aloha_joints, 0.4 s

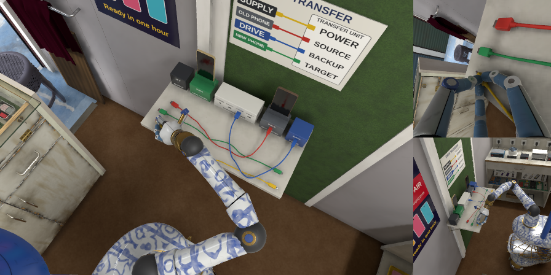R joints 50 74 103 115 112 -40 -2, 521 252 11, 29 75 -59, -21 -55 -81, 4, tips 0 -7 143, 11 0 144, -11 0 144. Torso joints 340. Base. Camera 127 -157 1089, 37 19 -91, 48 -88 1
[0.869, 1.287, 1.795, 2.007, 1.947, -0.704, -0.035, 0.03, 0.000, -0.007, 0.143, 0.011, 0.000, 0.144, -0.011, 0.000, 0.144, 0.340, 0.000, 0.000, 0.000]

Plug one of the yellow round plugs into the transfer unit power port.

[0.867, 1.253, 1.825, 1.972, 1.966, -0.727, -0.022, 0.00, 0.000, -0.003, 0.141, -0.004, -0.001, 0.137, 0.003, -0.001, 0.137, 0.339, 0.000, 0.000, 0.000]
